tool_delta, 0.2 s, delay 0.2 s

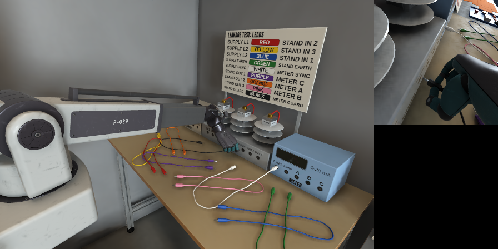R 231 524 927, 23 92 31, 55 14 -82, 0, tips 19 36 104, 19 59 103, 7 33 70, -8 29 63, -17 31 56. Base. Camera 557, 0 38 92, 100 -1 0

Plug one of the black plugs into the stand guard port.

R504500501500499501500t501509495i502492495m500500500r500500499l501500501 B500500500
